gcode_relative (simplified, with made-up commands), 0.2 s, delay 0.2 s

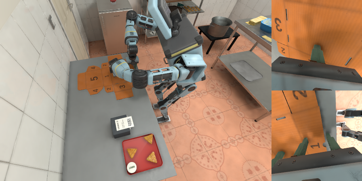R 406 -73 15, 8 0 -100, -99 -14 -8, 60. L 560 -7 16, 6 -34 -94, -11 93 -34, 0. Base. Camera 476 850 911, -7 -59 -81, -99 12 -1

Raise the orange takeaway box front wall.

T1 G91 G1 X0.7 Y1.0 Z3.7 A0.1 B-0.2 C0.1 S59.7
T2 G91 G1 X0.0 Y0.0 Z0.0 A0.0 B0.0 C0.0 S0.2
